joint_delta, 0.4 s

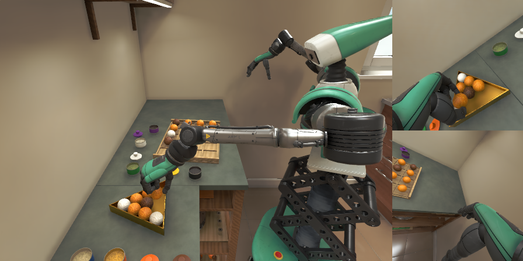R joints 121 70 -73 129 -93 95 -122, 420 -209 251, 0 0 -100, 100 0 0, 96, tips 15 -12 123, 21 106 124, 4 106 125, -13 107 122, -28 104 102. L joints 50 114 -51 100 82 -46 41, 427 632 89, 4 3 -100, -80 -60 -4, 19, tips 15 -24 124, 15 -71 125, 7 -44 68, -10 -41 61, -21 -40 55. Torso joints 205. Camera 70 963 544, 48 -74 -47, -84 -54 -1

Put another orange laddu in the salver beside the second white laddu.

L495497486494489514511485t500496499i500504499m500500500r500500500l500501500
